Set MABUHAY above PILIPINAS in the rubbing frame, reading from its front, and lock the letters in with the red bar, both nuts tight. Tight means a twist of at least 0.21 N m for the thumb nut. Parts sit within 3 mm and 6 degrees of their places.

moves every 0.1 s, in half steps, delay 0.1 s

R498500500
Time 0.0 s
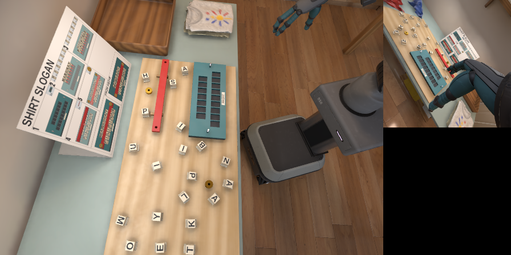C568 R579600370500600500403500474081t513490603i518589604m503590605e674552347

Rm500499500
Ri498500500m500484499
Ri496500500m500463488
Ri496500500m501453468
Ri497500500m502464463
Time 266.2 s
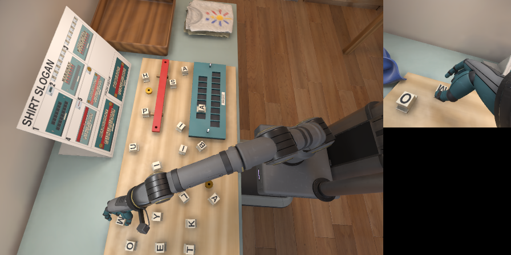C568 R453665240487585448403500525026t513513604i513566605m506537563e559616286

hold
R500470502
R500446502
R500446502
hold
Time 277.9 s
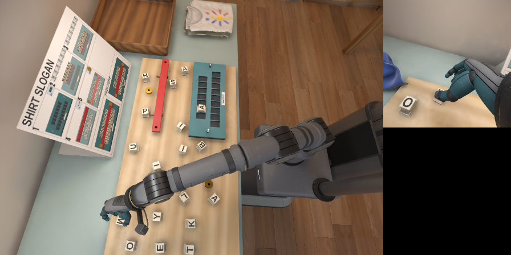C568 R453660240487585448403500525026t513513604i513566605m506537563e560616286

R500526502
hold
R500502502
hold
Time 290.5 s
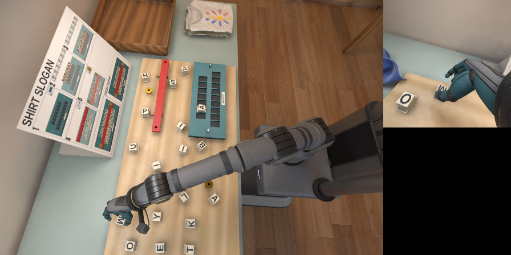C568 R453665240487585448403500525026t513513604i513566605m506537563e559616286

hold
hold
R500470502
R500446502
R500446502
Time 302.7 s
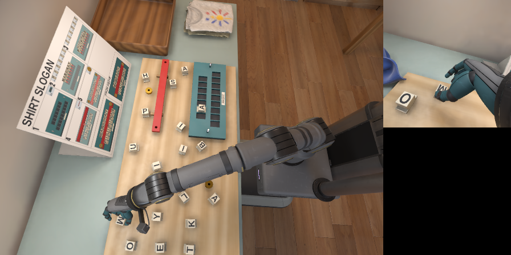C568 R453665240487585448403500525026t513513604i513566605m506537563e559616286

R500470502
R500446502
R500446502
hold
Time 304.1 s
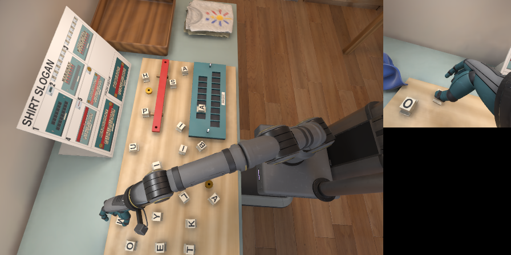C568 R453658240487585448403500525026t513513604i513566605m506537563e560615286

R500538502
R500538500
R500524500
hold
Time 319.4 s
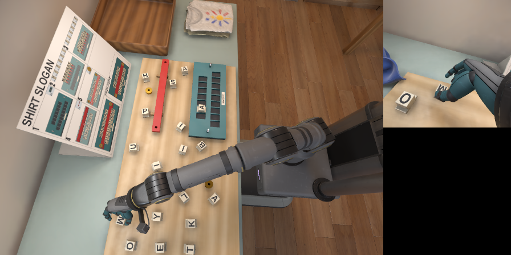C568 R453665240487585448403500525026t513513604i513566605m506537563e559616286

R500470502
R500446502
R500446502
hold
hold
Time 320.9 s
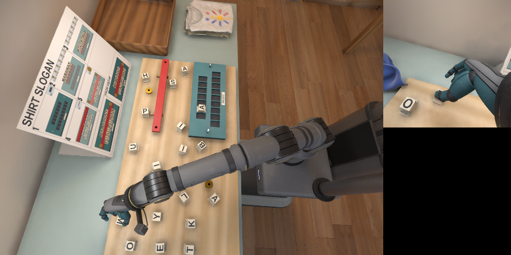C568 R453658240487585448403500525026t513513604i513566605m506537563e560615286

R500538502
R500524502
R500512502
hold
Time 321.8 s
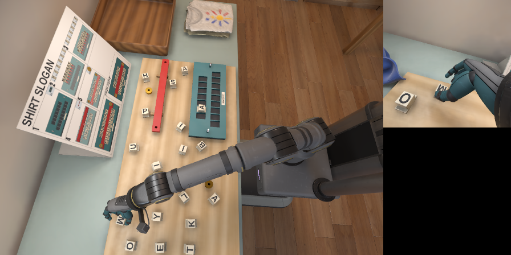C568 R453662240487585448403500525026t513513604i513566605m506537563e560616286

hold
hold
hold
hold
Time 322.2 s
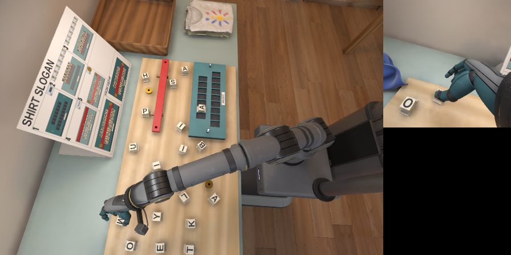C568 R454657240487585448403500525026t513513604i513566605m506537563e560615286

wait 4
R500512502
R500526502
R500538500
R500538500
R500526500
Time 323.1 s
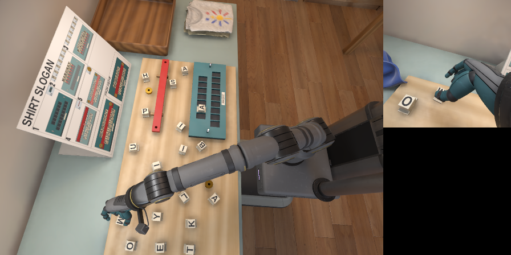C568 R453662240487585448403500525026t513513604i513566605m506537563e559616286

R500512502
hold
hold
R500470502
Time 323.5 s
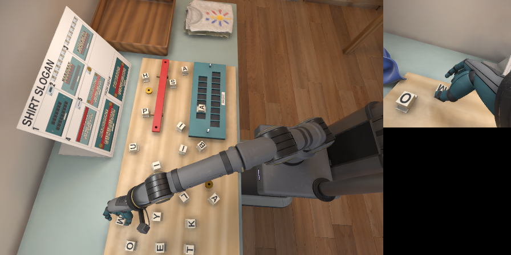C568 R453665240487585448403500525026t513513604i513566605m506537563e559616286

R500446502
R500446502
hold
hold
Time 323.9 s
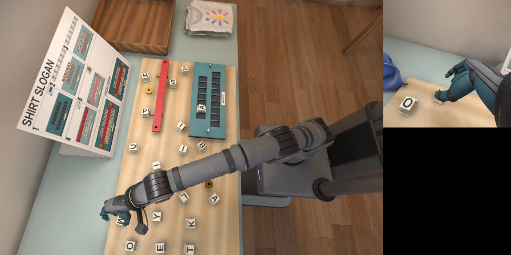C568 R453657240487585448403500525026t513513604i513566605m506537563e560615286

hold
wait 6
R500512502
R500528502
R500538502
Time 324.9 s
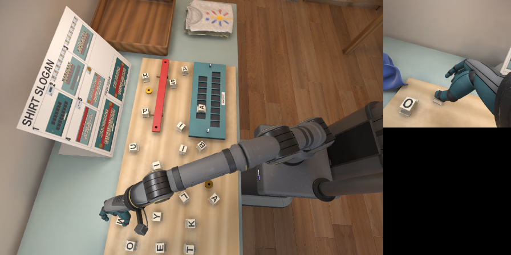C568 R453658240487585448403500525026t513513604i513566605m506537563e560615286

R500538502
R500526502
hold
hold
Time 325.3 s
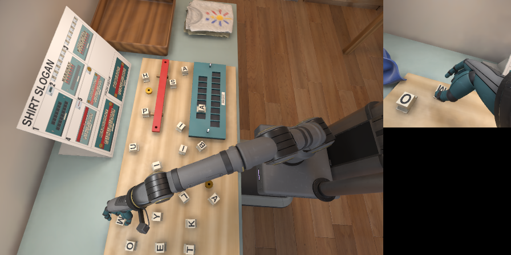C568 R453665240487585448403500525026t513513604i513566605m506537563e559616286

hold
R500470502
R500444502
R500446502
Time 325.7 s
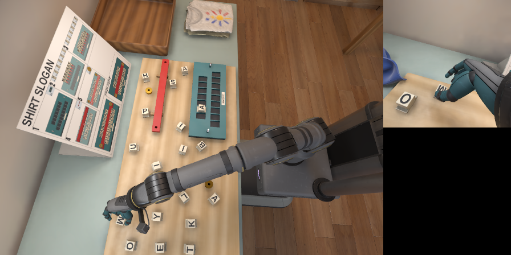C568 R453661240487585448403500525026t513513604i513566605m506537563e560616286

hold
R500492500
hold
hold
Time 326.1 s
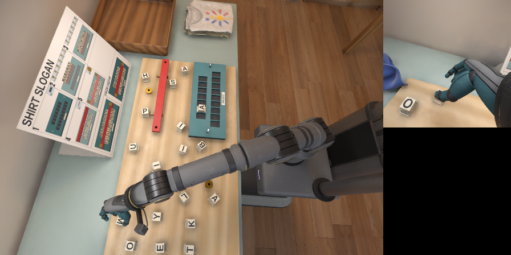C568 R453657240487585448403500525026t513513604i513566605m506537563e560615286

R500500502
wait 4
R500512502
R500528502
R500538502
R500538502
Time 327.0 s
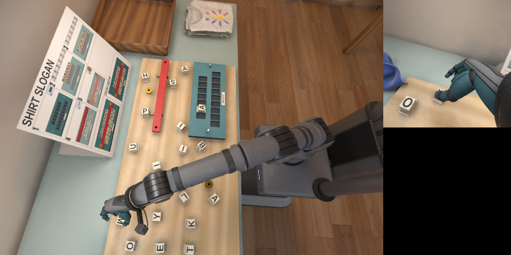C568 R453660240487585448403500525026t513513604i513566605m506537563e560616286

R500526502
hold
hold
hold
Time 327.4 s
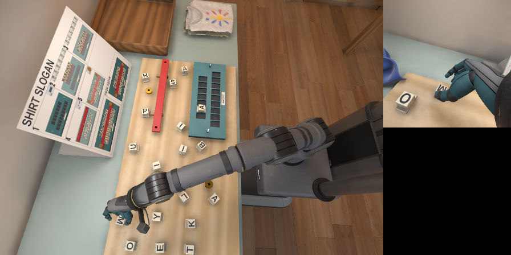C568 R453665240487585448403500525026t513513604i513566605m506537563e559616286

R500470502
R500446502
R500446502
hold
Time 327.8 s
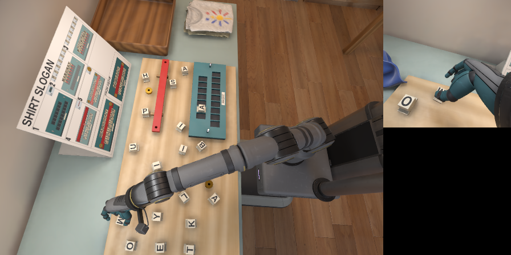C568 R453658240487585448403500525026t513513604i513566605m506537563e560615286

R500492500
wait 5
R500498502
hold
hold
R500514502
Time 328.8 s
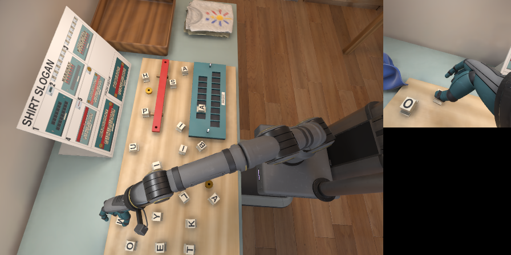C568 R453657240487585448403500525026t513513604i513566605m506537563e560615286

R500528502
R500538502
R500536502
R500526502
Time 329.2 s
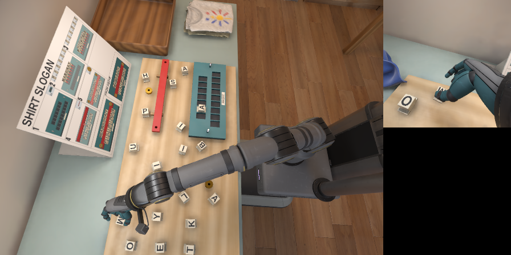C568 R453663240487585448403500525026t513513604i513566605m506537563e559616286

hold
hold
hold
R500470502
R500446502
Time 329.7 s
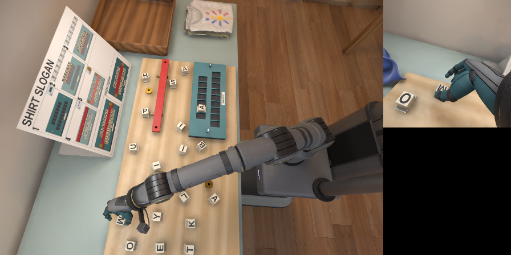C568 R453665240487585448403500525026t513513604i513566605m506537563e559616286

R500446502
hold
hold
hold
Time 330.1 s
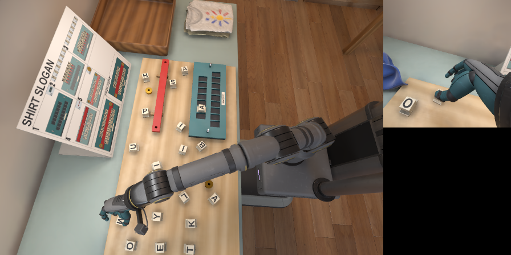C568 R453657240487585448403500525026t513513604i513566605m506537563e560615286

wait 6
R500512502
R500528502
R500538502
R500538502
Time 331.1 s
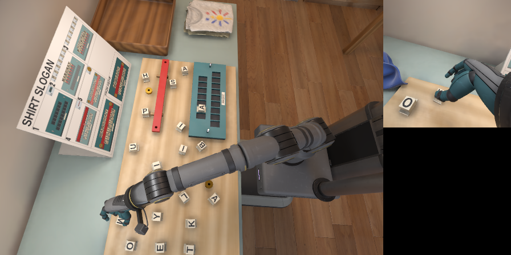C568 R453660240487585448403500525026t513513604i513566605m506537563e560616286

R500524502
R500512502
hold
hold
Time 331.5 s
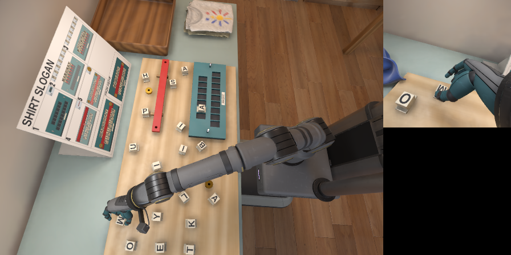C568 R453665240487585448403500525026t513513604i513566605m506537563e559616286

hold
R500470500
R500446500
R500446502
hold
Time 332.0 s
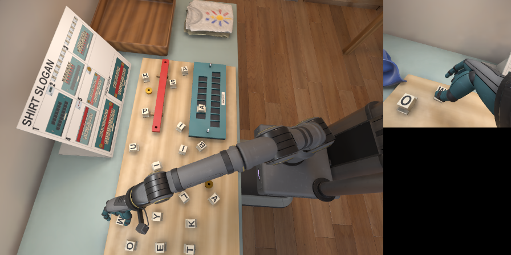C568 R453659240487585448403500525026t513513604i513566605m506537563e560615286

R500492502
hold
hold
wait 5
R500512502
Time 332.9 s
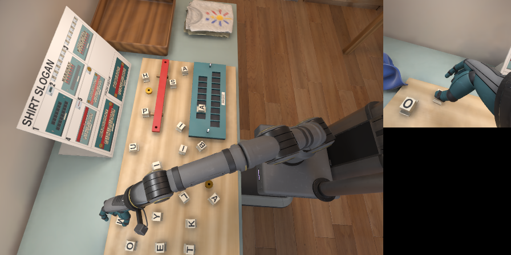C568 R453657240487585448403500525026t513513604i513566605m506537563e560615286

R500526502
R500538502
R500538502
R500526502
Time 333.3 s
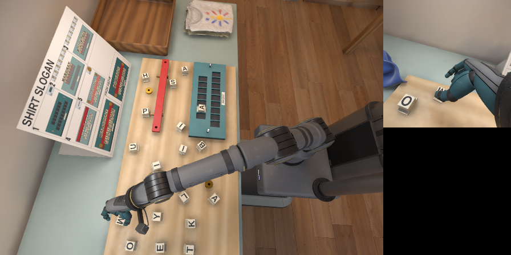C568 R453663240487585448403500525026t513513604i513566605m506537563e559616286

hold
hold
hold
R500470502
R500446502
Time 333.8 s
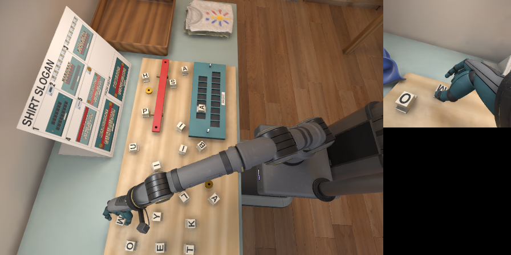C568 R453665240487585448403500525026t513513604i513566605m506537563e559616286

R500448502
hold
R500492500
hold
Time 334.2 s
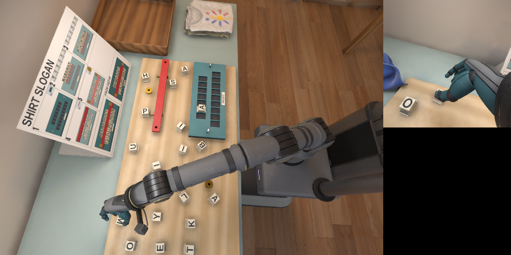C568 R453658240487585448403500525026t513513604i513566605m506537563e560615286

hold
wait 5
R500512502
R500528502
R500538502
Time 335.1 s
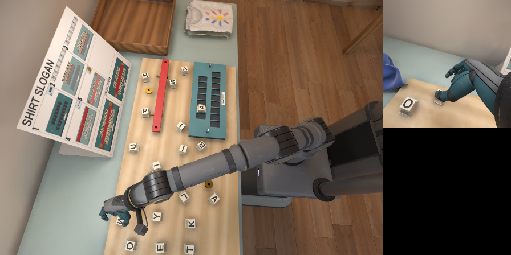C568 R453659240487585448403500525026t513513604i513566605m506537563e560616286

R500538502
R500526502
hold
hold
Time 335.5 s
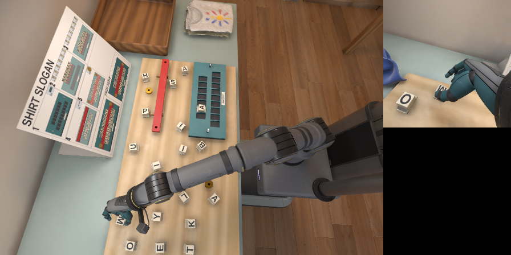C568 R453665240487585448403500525026t513513604i513566605m506537563e559616286

hold
R500470502
R500446502
R500446502
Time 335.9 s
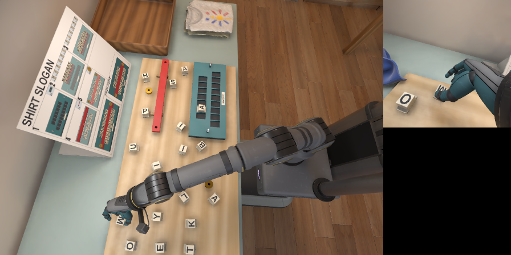C568 R453662240487585448403500525026t513513604i513566605m506537563e559616286

hold
hold
hold
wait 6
R500512502
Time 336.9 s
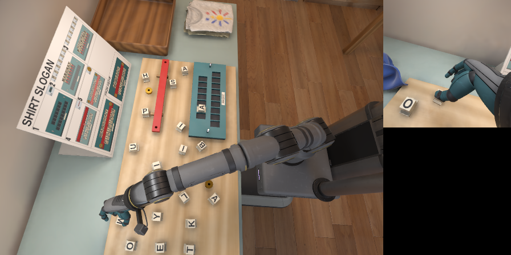C568 R453657240487585448403500525026t513513604i513566605m506537563e560615286

R500528502
R500538502
R500538502
R500526502
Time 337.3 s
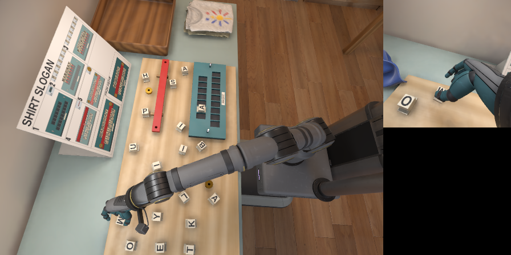C568 R453663240487585448403500525026t513513604i513566605m506537563e559616286

hold
hold
hold
R502476514
R503454530
